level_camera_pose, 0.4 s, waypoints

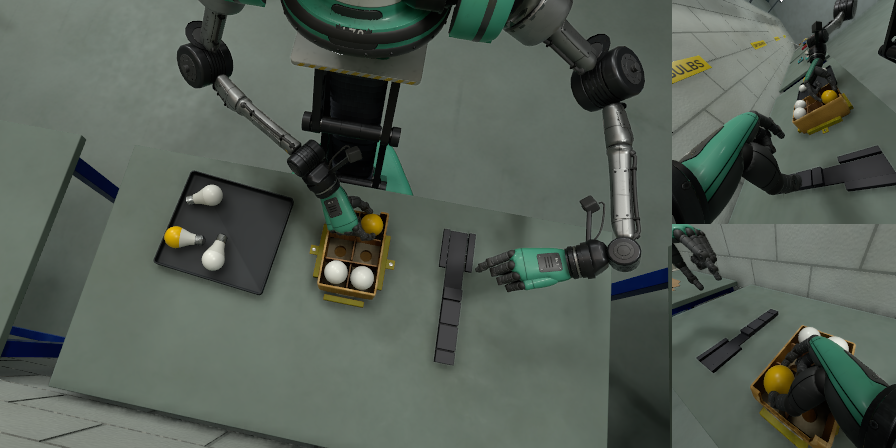R 70 998 303, 60 80 3, 8 -2 -100, 28, tips 16 17 124, 15 75 125, 6 45 63, -10 43 56, -22 42 51. L 320 908 179, -38 93 -3, 93 38 5, 43, tips 15 -7 124, 15 -86 126, 7 -44 74, -10 -40 66, -21 -39 59. Base. Camera 1941, -1 96 29, 100 1 0
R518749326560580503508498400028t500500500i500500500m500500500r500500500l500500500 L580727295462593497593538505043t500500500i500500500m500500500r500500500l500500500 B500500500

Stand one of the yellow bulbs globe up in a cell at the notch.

R518749326560580503508498400031t500497500i500503500r500499500l501499500 Li499500500
